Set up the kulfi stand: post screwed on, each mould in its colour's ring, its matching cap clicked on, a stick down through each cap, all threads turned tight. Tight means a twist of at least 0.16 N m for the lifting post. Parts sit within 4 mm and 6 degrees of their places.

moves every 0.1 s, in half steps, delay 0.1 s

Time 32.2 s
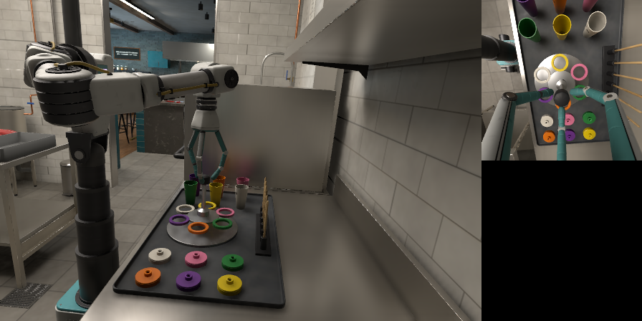C515 R478572457500600500590500456040t500474699i523513699m477513699e420512391

R498498504500362500500
R498496502498362500500
R498496502498384498500
R496498502500428498500
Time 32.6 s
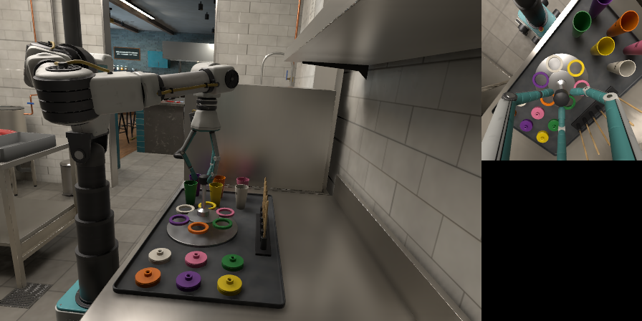C515 R478572457500600500595500531040t500474699i523513699m477513699e420511391

R496498502500468500500
R498498502500490500500
hold
hold
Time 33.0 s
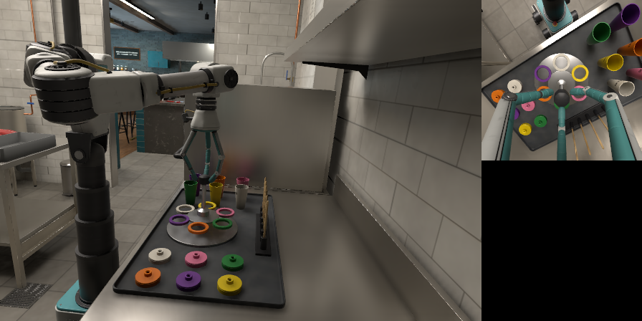C515 R478572457501600500589499545040t500474699i523513699m477513699e420511391

R498498502500502500500t500502500i498499500m502499500
R496498502500504500500t500504500i496498500m504498500
R496498502500508500500m504498500
R498496502500518500500t500504500i496498500m504498500
R498496502500554500500t500504500i496498500m504497500
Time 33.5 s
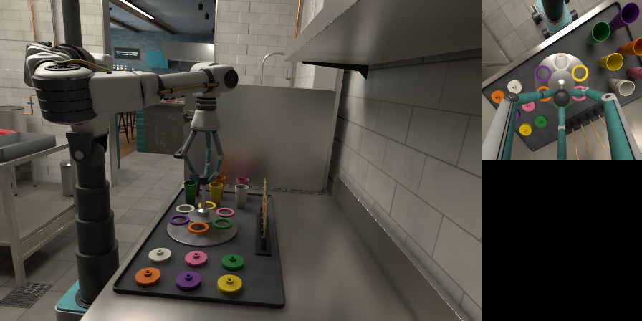C515 R478572457501600500591499542032t500478699i520511699m481511700e420511391

R498498504500592500500i496498500m500499500
R498498504500620500500i496498498m504496498e498500498
R498498504500632500500t500509497i488494496m512492495
R498498502500636500500t500511496i486492495m516490494
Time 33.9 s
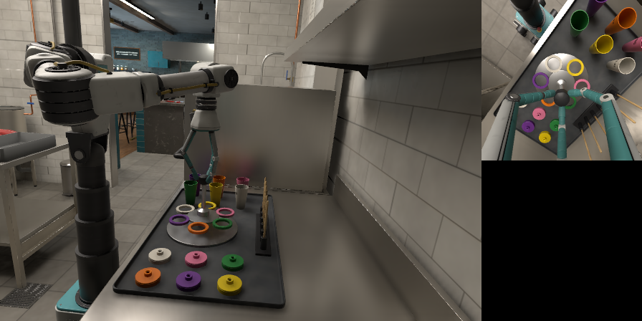C515 R478572457500600500600500491029t500479699i518510699m482511700e420511391

R498496502500638500500
R498496504500638500500i486493495
R498496504500638500500t500511497i485493495m514490495
R498496504500638500500
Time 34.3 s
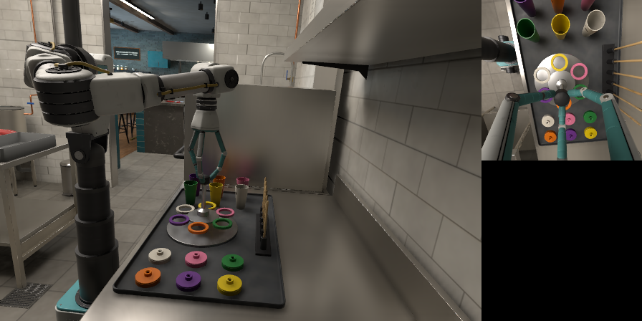C515 R478572457500600500563500423028t500480699i518509699m483511699e420512392

R498496504500640498500
R498496504500640498500i484493495m515489495
R498496502500638498500
R498496502502638500500t500511497m516489494
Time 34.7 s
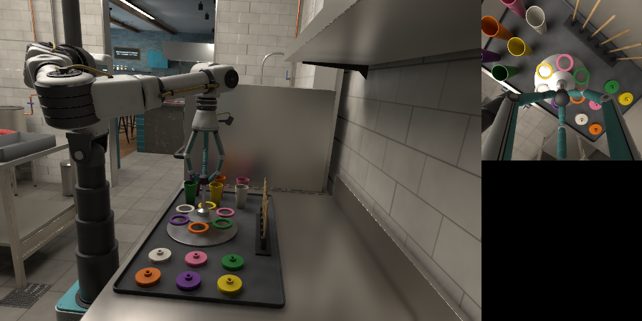C515 R478572457501600500488500401028t500480699i518510699m483511699e420514392

R498496502502638500500t500512497i483492495e494502496
R498496502500638500500
R498496504500638500500t500512496i482491494m517488493
R498496504500638500500
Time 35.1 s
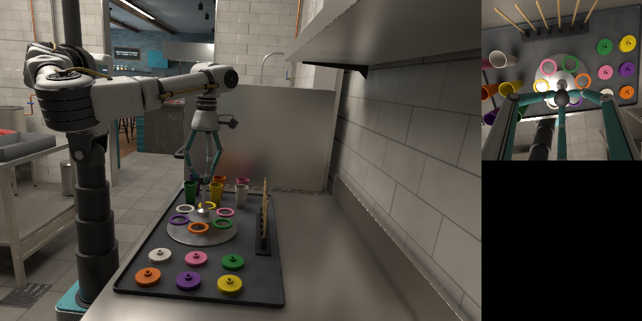C515 R478572457500600500421500439028t500480699i517510699m483511699e420515392

R498496504500638500500
R498496504500638500500
R498496504500640500500
R498496502500640500500
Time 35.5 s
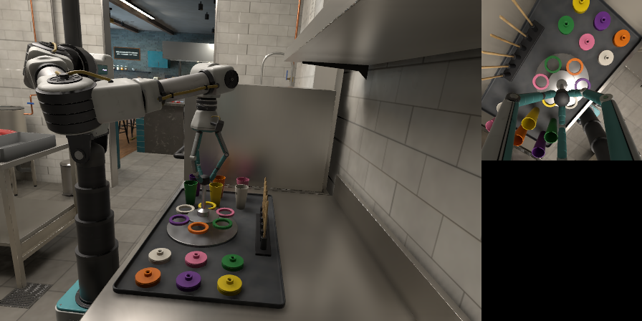C515 R478572457500600500401500515027t500480699i518510699m483511699e420516392

R498496502500638500500t500515495i479490492m519487492
R498496502500638498500t500513497i482492494m516489494
R498496504500638498500t500510497i485494495m513490495
R496496504500638500500
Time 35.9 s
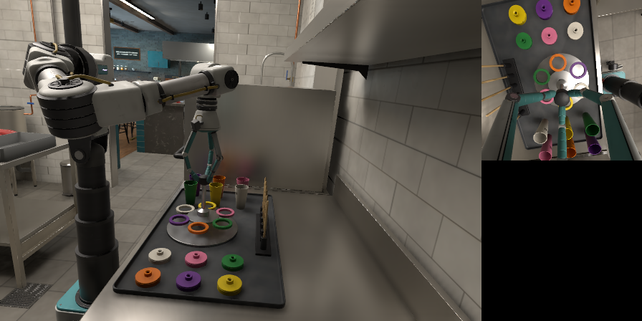C515 R478572457500600500442500582027t500480699i518510699m483511699e420518393

R498496504500638500500e496504498
R498496502500638500500m513491495
R498496502500632500500
R498496502500594500500
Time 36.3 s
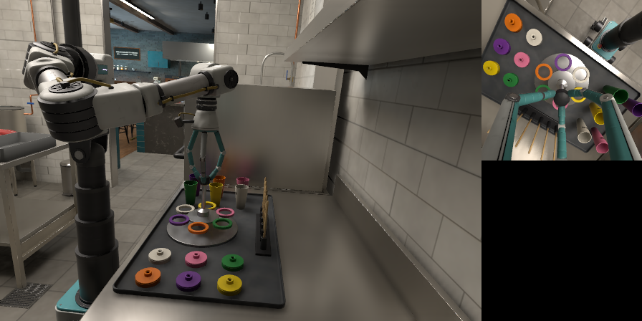C515 R478572457500600500518500598028t500480699i517510699m483510699e420519393

R498496502500552500500
hold
hold
hold
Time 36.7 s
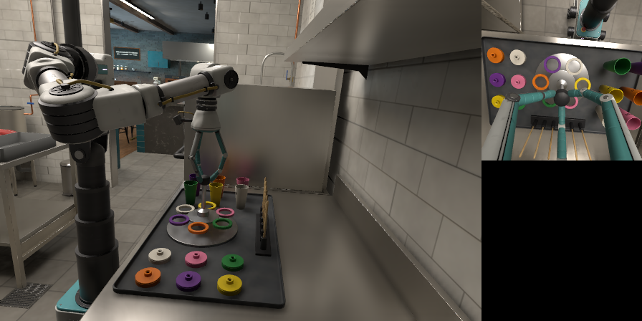C515 R478572457500600500548500588028t500480699i517510699m483510699e420520393

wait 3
R498494502
hold
hold
R498496500500494500500t500505499i493496498m507496498
R498496500500482500500t500499500i499500500m500500501
R498498500500446500500i501500500m499500500
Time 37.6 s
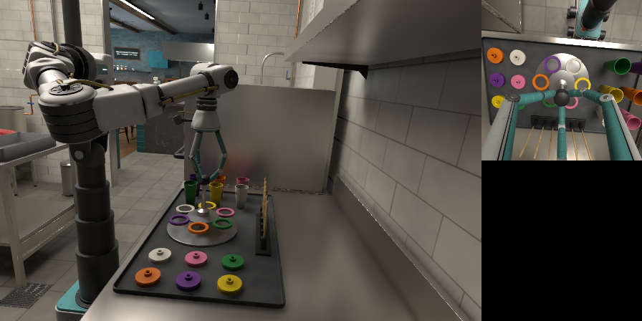C515 R478572457500600500545500589029t500479699i518511700m482511700e420520393

R498498502500408498500t500498500i501500500m499501500
R498498502500380498500t500498500i502500499m499501499
R498498502498368500500t500497500m498502500
R498498502498362500500i503501500m497501500
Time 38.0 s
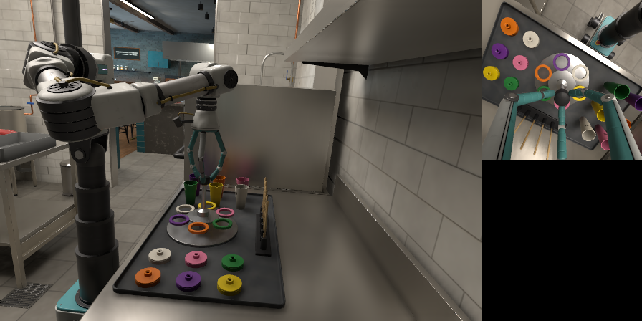C515 R478572457501600500487500599034t500476699i520512699m480512699e420519393

R498498502498362500500m497501500
R498498502500362500500t500499500m498501500
R496496502500362500500i501501500
R496498504500362500500t500499500
